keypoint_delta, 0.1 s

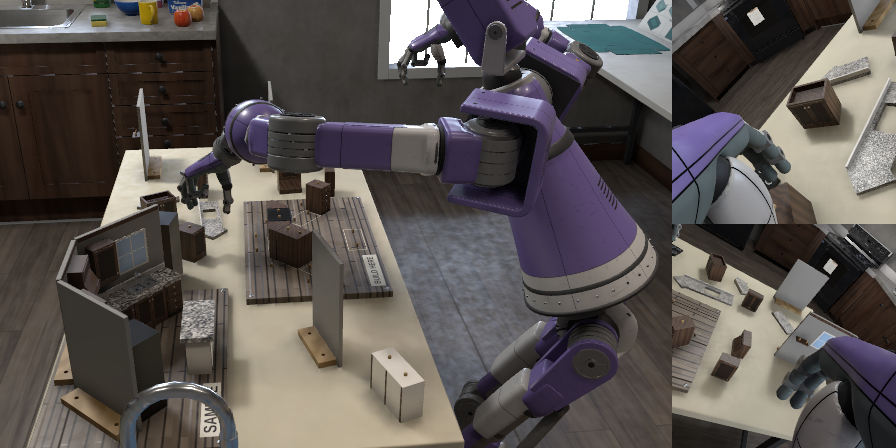R 215 544 1892, 0 100 0, -98 0 20, 63, tips 15 7 124, 23 86 125, 6 85 125, -10 40 66. L -264 715 1532, 0 100 0, 93 0 -36, 66, tips 15 -8 124, 24 -88 126, 6 -89 125, -10 -40 66. Base. Camera 831, 0 44 90, 100 -1 0

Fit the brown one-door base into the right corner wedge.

R500500500505500499496500501t500500500i500500500m500500500r500500500 L470507487501500490500500511t500502500i500500500m500501500r500500500 B500500500
